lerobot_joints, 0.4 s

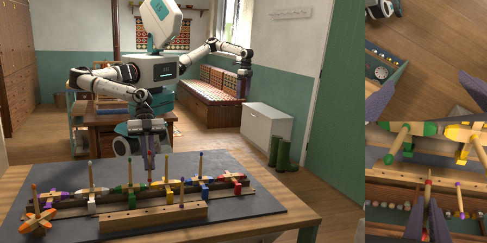R joints 109 77 -117 94 59 -62 66, 551 -582 189, 48 -39 -78, 63 77 0, 10. L joints -30 122 28 95 117 -82 19, 440 419 259, 0 0 -100, 0 100 0, 128. Torso joints 368. Base. Camera 1126 -1214 630, -55 78 -31, 81 58 3
{"right_j1.pos": 109.4, "right_j2.pos": 77.1, "right_j3.pos": -116.8, "right_j4.pos": 93.7, "right_j5.pos": 58.8, "right_j6.pos": -62.2, "right_j7.pos": 66.0, "right_grip.pos": 8, "left_j1.pos": -30.3, "left_j2.pos": 122.0, "left_j3.pos": 27.8, "left_j4.pos": 95.2, "left_j5.pos": 116.8, "left_j6.pos": -81.6, "left_j7.pos": 19.1, "left_grip.pos": 100, "t1.pos": 368.1, "forward.pos": 0.0, "left.pos": 0.0, "turn_left.pos": 0.0}

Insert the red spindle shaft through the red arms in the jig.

{"right_j1.pos": 105.4, "right_j2.pos": 57.6, "right_j3.pos": -116.0, "right_j4.pos": 86.3, "right_j5.pos": 61.0, "right_j6.pos": -65.0, "right_j7.pos": 77.8, "right_grip.pos": 0, "left_j1.pos": -30.2, "left_j2.pos": 122.0, "left_j3.pos": 27.8, "left_j4.pos": 95.1, "left_j5.pos": 116.9, "left_j6.pos": -81.7, "left_j7.pos": 19.0, "left_grip.pos": 100, "t1.pos": 367.2, "forward.pos": -0.1, "left.pos": 0.0, "turn_left.pos": 0.0}
